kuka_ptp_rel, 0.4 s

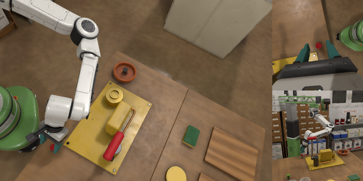R joints 18 68 94 91 -81 -65 -149, 430 -503 85, -32 -28 -90, -66 75 0, 56. Torso joints 554. Camera 571 -714 897, 30 40 -87, 94 -30 18

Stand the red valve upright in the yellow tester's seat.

PTP_REL {A1 -0.10, A2 -3.18, A3 1.44, A4 -2.56, A5 2.12, A6 1.81, A7 2.36}
GRIP(47.1)
